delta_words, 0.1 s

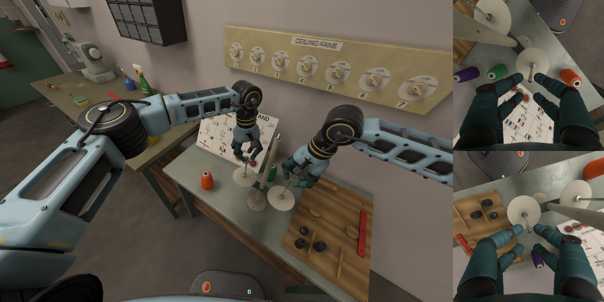R 219 415 268, -10 99 6, -64 -11 76, 15, tips 19 -15 131, 19 16 131, -19 16 131, -19 -16 131. L 73 416 367, 10 99 -7, -98 8 -20, 15, tips 19 16 131, 19 -16 131, -19 -16 131, -19 16 131. Base. Camera 672, 0 74 68, 100 0 0

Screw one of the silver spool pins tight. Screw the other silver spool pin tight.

R right 0 tipaway 0 close 3t500502500i500497500m500497500r500503500 L left 2 up 1 away 1 tipaway 0 close 4t500496500i500504500m500504500r500496500 B500500500
